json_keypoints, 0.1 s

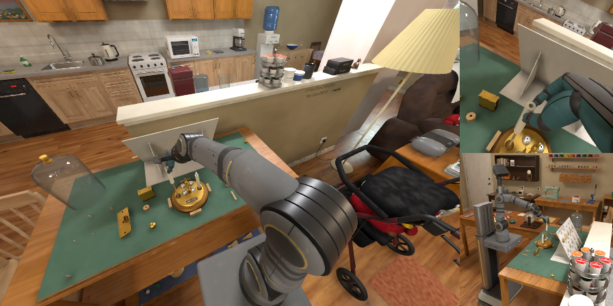R 449 201 229, -2 41 -91, 100 6 0, 2, tips 13 30 104, 14 52 105, 6 37 54. Base. Camera 16 128 659, 68 -27 -68, -37 -93 0
{"arm": {"points": [452.0, 152.2, 338.8, 438.0, 200.3, 229.2, 460.4, 201.8, 229.2], "thumb": [13.3, 29.6, 104.2], "index": [13.6, 51.9, 105.1], "middle": [5.5, 37.3, 53.5]}, "base": [0.0, 0.0, 0.000]}

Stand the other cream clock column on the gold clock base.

{"arm": {"points": [452.4, 152.6, 308.5, 439.6, 200.8, 198.9, 459.5, 202.1, 199.0], "thumb": [13.9, 36.9, 102.2], "index": [14.5, 44.9, 103.1], "middle": [5.5, 37.3, 53.4]}}
